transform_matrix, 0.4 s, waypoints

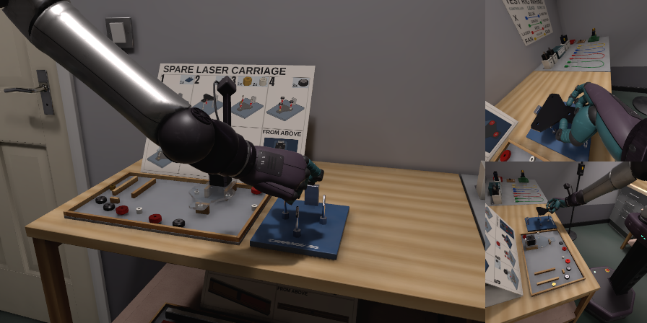R 608 -247 110, 74 15 -65, 21 -98 1, 17, tips 17 24 107, 18 68 108, 6 45 63, -10 43 56, -22 42 51. Camera -26 -503 388, 83 46 -33, 48 -88 -2
matrix: 0.639 0.208 0.740 0.608 0.141 -0.978 0.153 -0.247 0.756 0.007 -0.655 0.110; gripper: 0.017; thumb: 0.017 0.024 0.107; index: 0.018 0.068 0.108; middle: 0.006 0.045 0.063; ring: -0.010 0.043 0.056; little: -0.022 0.042 0.051

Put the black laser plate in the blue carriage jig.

matrix: 0.629 0.183 0.756 0.605 0.110 -0.983 0.146 -0.266 0.770 -0.009 -0.638 0.086; gripper: 0.002; thumb: 0.017 0.031 0.104; index: 0.019 0.058 0.104; ring: -0.010 0.044 0.056; little: -0.021 0.041 0.051
